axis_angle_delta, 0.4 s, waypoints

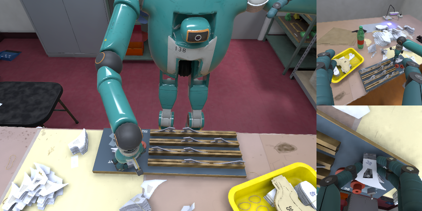R 551 -225 49, -20 -13 -97, 57 -83 0, 26, tips 0 -22 145, 12 22 147, -12 22 147. L 405 221 496, 76 -41 -50, -44 -90 7, 126, tips 0 75 145, 12 -74 147, -12 -74 147. Base. Camera 881 -97 716, -67 -4 -74, -5 100 -1

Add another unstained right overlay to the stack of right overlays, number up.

right position: 0.0 0.1 -0.5; rotation: 0.30 -0.91 0.28 0.1; gripper: 2.4; thumb: 0.0 0.1 0.0; index: 0.0 0.0 0.0; middle: 0.0 -0.2 0.0
